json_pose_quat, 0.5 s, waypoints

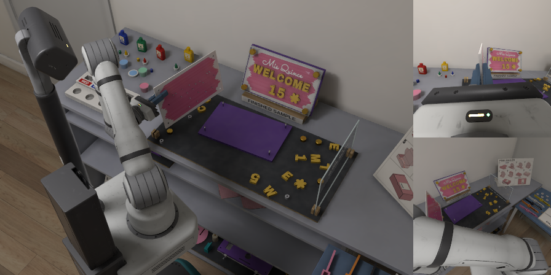R 386 377 205, 99 9 11, 6 -97 22, 4. Base. Camera -319 -828 1487, 40 54 -74, 77 -63 -5
{"arm": {"position": [0.386, 0.377, 0.205], "rotation": [0.051, 0.660, 0.104, 0.742], "gripper": 0.004}, "base": [0.000, 0.000, 0.000]}

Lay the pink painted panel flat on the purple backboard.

{"arm": {"position": [0.453, 0.348, 0.205], "rotation": [0.330, 0.651, 0.131, 0.671], "gripper": 0.000}}
